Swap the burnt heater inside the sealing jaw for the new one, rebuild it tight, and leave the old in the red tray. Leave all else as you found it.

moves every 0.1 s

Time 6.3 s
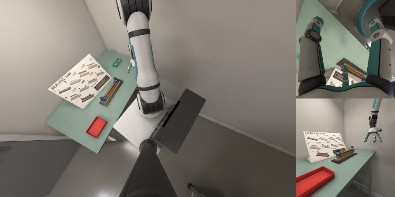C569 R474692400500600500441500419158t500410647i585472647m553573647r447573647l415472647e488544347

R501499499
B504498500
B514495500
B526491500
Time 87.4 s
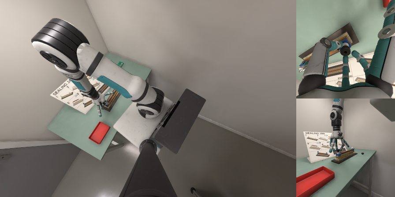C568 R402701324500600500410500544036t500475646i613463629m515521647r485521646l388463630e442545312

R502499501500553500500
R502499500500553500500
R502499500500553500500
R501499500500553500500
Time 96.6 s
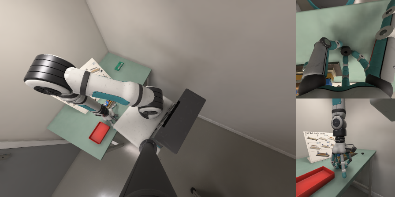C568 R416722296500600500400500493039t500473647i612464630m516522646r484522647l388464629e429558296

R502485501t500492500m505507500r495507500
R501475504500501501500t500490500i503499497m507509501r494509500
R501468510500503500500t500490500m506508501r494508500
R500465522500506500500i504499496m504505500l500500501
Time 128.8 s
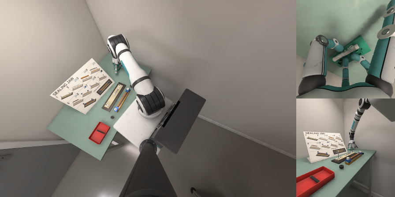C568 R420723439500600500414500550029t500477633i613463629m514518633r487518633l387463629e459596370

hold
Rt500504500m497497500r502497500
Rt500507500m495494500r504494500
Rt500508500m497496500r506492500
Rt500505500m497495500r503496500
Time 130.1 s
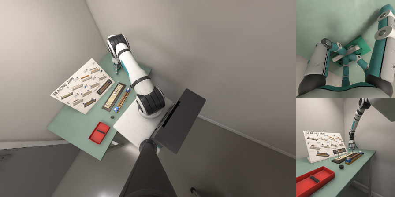C568 R420723439500600500414500550009t500488631i603466637m507511632r493510632l396466637e459596370

R500485496i494502504l506502504
R499480490t500509493i494502504m495490492l503501502
R498477479500499500500t500509494i493502504m496491493r505491493
R497475466t500508494i493502504r505492493l503501502
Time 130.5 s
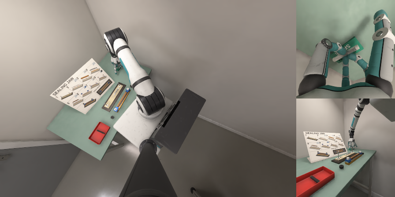C569 R419715433500600501413499550009t500488631i595469642m507511632r493510632l401468640e459587367

R496474457i494502503m496492494
R496474452499499500500t500507495i495502502r504492494
R495476449m497493494
R495478448i498501501r504493494
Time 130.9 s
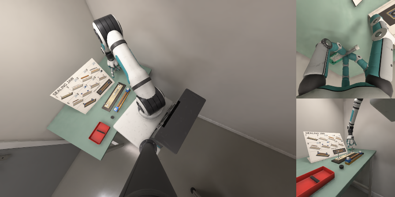C568 R417704413500600500413500549009t500488631i589471645m507511632r493510632l404469642e457568358

R495479447500499499500m497493495
R495480447t500506496
R495482447499499500500
R495484446499498500500
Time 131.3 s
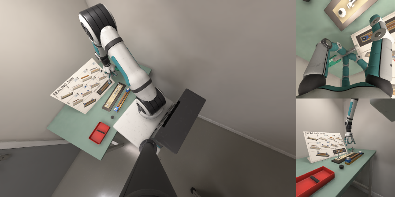C568 R414697391500600501412500548009t500488631i589471645m507511632r493510632l404469642e456554346

R495486446
R495489445
R496492445499499500500
R496496445
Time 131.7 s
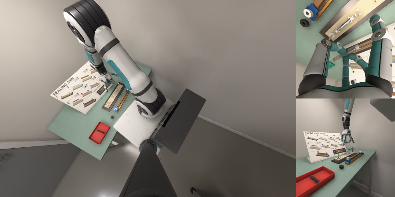C568 R412693367500600501411500546009t500488631i589471645m507511632r493510632l404469642e455545334

R495502446499499500500m498493495r503493494
R495508446499499500500
R496517451
R497527458500499501500
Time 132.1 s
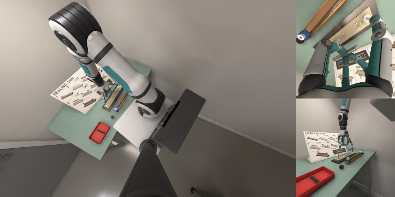C568 R409698346501600501411500545009t500488631i589471645m507511632r493510632l404469642e450543324

R499535469
R499539481
R500535491
R501525497
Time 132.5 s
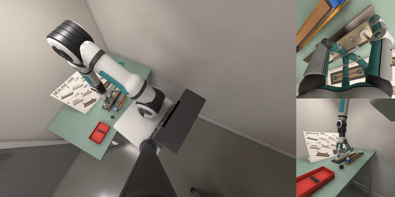C568 R408714338500600501411500545009t500488631i589471645m507511632r493510632l404469642e439553324

R502514500
hold
hold
hold
hold
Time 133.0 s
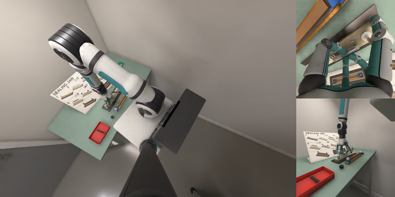C568 R408716338500600500411500545009t500488631i589471645m507511632r493510632l404469642e437556325

hold
R502499501
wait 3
Ri511496493m499492495r503492494l495498496
Ri513496492
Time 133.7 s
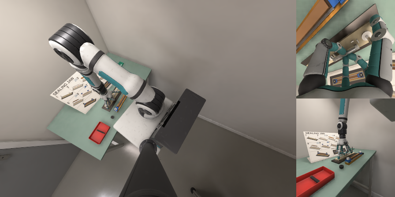C568 R409716339500600500411500545009t500488631i591471644m507510632r493510632l403469642e437556325

Rt500506496i513496492l495498496
Ri512496491l494498495
Ri511496491m498493495l493498494
Rl493498494
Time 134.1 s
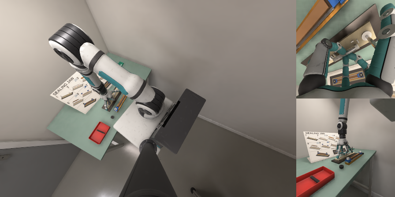C568 R409716339500600500411500545009t500488632i607465633m507510632r493510632l396466636e437556325

Rl492498493
hold
hold
R501500500
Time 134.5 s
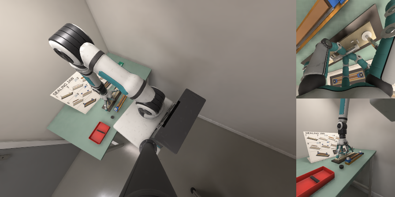C568 R409716339500600500411500545009t500488632i611464630m507510632r493510632l389464630e437556325

R502501500
R502503500
R502503500
R501503500
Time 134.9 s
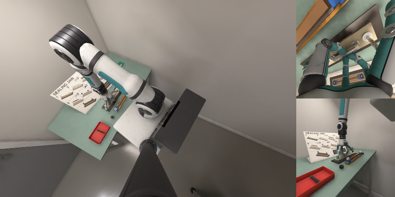C568 R409717339500600500411500545009t500488632i611464630m507510632r493510632l388464629e436557325

R501503500
R501504500
R501504500
R501503500
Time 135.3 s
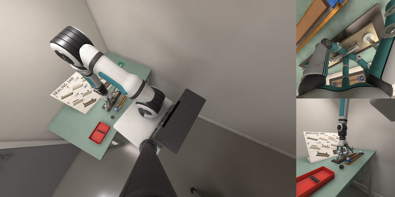C568 R409719338500600500411500545009t500488632i611464630m507510632r493510632l388464629e435559326

R501503500
R502502500
R502501500
hold
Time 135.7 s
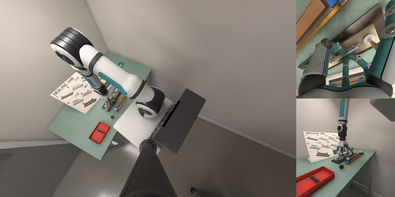C568 R409721338500600500410500545009t500488632i611464630m507510632r493510632l388464629e435560326

hold
hold
Rt500503498m499496498r501496497
Rt500499500m500499500r500499500
Rm500501500r500501500
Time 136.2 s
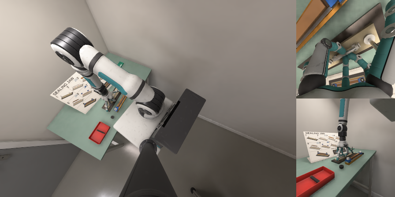C568 R409721338500600500410500545010t500486632i611464630m508510633r493511633l388464629e435560326

Rm501501500r499501500
Rt500500499
Rt500499500m501501500r499501500
Rt500495500m504504500r496504500
Rt500492500i501500500m505507499r494507499
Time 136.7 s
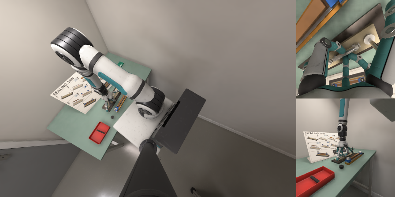C568 R409721338500600500411500545015t500485632i611464630m509512633r492513633l388464629e435560326

Rt500494500m504505500r496505500
Rl500500501
Rt500500501i501500500r500500501l501500501
Rl500500501
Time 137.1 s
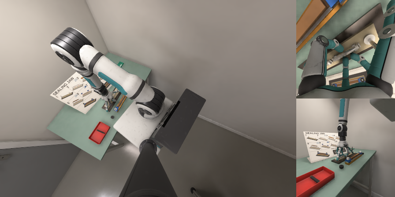C568 R409721338500600500411500545027t500479632i613463629m513517632r488517633l388464630e435560326

Rl499499500
hold
hold
R501493500
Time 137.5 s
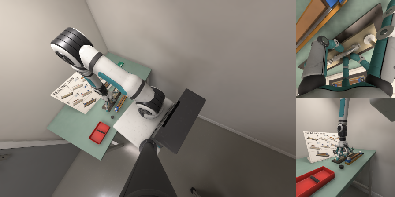C568 R409720338500600500411500545026t500479633i613463629m513517632r488517633l388464630e435560326

R501486500
R501477500l498500498
R502473500
R501475501
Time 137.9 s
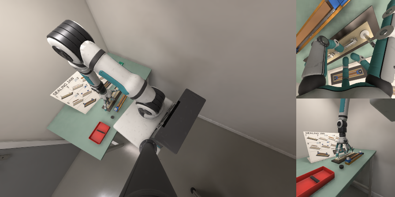C568 R409711338500600501410500545026t500479633i613463629m513517632r488517633l389464631e439553324

R501482501l497499497
R501490501
hold
R501499500l498499498
hold
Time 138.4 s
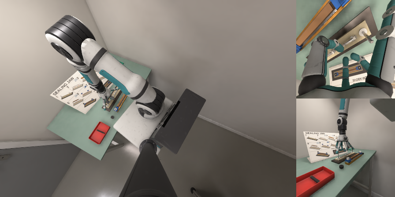C568 R409708338500600500411500545026t500479633i613463629m513517632r488517633l388464630e442550323

Rt500499500
Rt500492506m505506506r495507506
Rt500474514m517523516r483524515
Rt500451516m530542516r469542516
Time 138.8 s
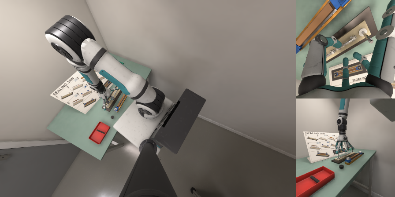C568 R409708338500600500410500545059t500463644i613463629m522530644r478530644l387463629e442550323

Rt500443507m531544508r468543508
Rt500460500m525535499r475535499
Rt500477496r486519496
hold
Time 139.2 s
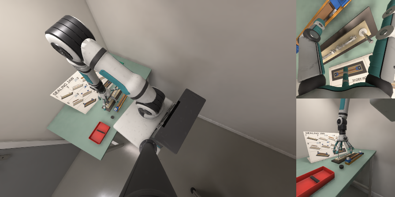C568 R409708338500600500410500545158t500412647i613463629m552571647r448571647l387463629e442550323

Rt500496499
hold
hold
R507498500t500506500m500499500r501499500
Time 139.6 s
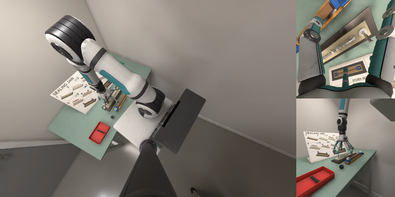C568 R409708338500600500410500545158t500410646i613463629m552572647r447572647l387463629e442550323

R514497500t500510500m497496500r503496500
R524495500500499500500t500512500m495493500r505493500
R532494500t500510500m494492500r506492500
R540494501t500507500m494492499r506492499
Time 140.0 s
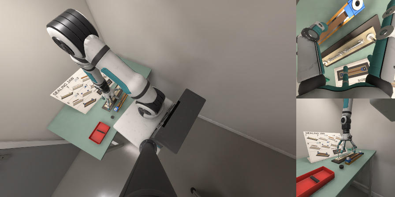C568 R420706338500600500410500544141t500424647i613463629m547564647r453564647l387463629e446546324

R545496501t500505500m494492499r506492499
R542499501t500504500m494492500r506492500
R535503500t500505500m494492500r506491500
R523507500t500506500m493491500r507491500
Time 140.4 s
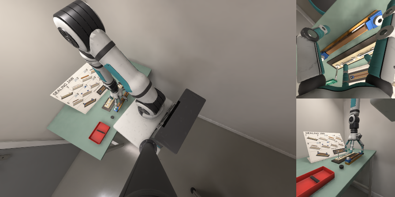C568 R435706338500600500410500544120t500430647i613463629m539554647r461554647l387463629e451543327

R513508500t500507500m493491500r507490500
R505505500t500507500m493491500r507491500
R502502500t500507500m493491500r507490500
Rt500508500m493490500r507490500
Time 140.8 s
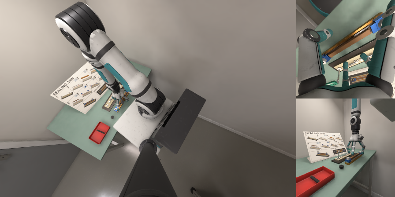C568 R437709338500600500410500544096t500439647i613463629m531544647r469543647l387463629e450545329

Rt500508500m493490500r507490500
Rt500508500m494491500r506492500
Rt500509500m497496500r503496500
Rt500510500m498497500r502497500
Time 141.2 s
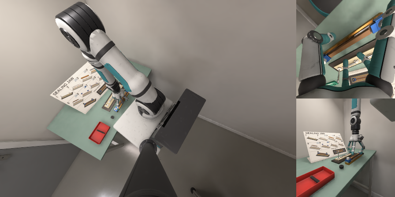C568 R437709338500600500410500544075t500449647i613463629m525535647r475534647l387463629e450545329

Rt500511500
Rt500503499m497496499r503496499l501500501
Rt500511497i497501502m493490497r507491497l503501503
R501500500t500502500i499500500m500499500r500501500l501500500
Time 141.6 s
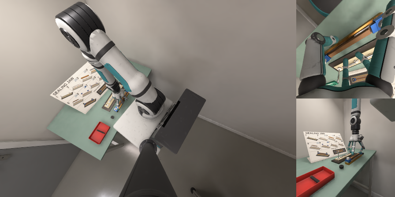C568 R437709338500600500410500544058t500460645i611464631m521529645r479529645l388464630e450545329

R501505500t500507499i499500500m498497499r502497499l501500501
R501510499500499500500t500498502i502499498m504505502r496505502l498500498
R501517499t500498501l496499497
R502522499l497499497
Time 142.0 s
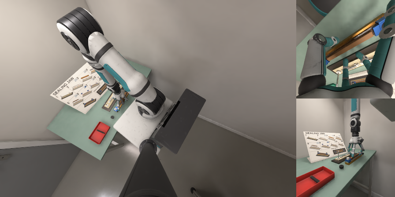C568 R437714338500600500410500543064t500460647i612463629m524532647r476532647l388464630e447549331

R502523500
R501519500
R501513500
R501508500
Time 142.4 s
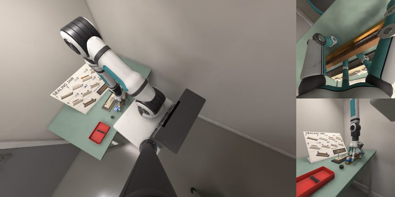C568 R437722338500600500410500543066t500459647i613463629m524533647r476533647l387463629e442557335

R502504500500500500500
hold
hold
R501500500
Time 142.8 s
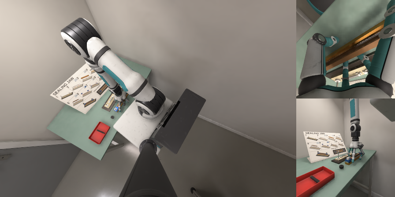C568 R437723338500600500410500543066t500459647i613463629m524533647r476533647l387463629e441558335

Rm500500499
hold
hold
hold
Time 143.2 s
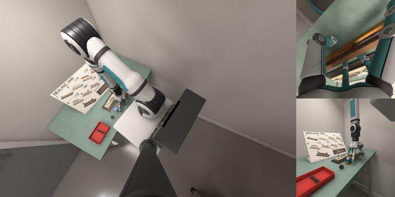C568 R437723338500600500410500543066t500459647i613463629m524533646r476533647l387463629e441558335

Rt500502500m499499501r501498500
Rt500505500m497497501r503496500
Rt500505500m497497500
Rt500505500m497496500r503496500
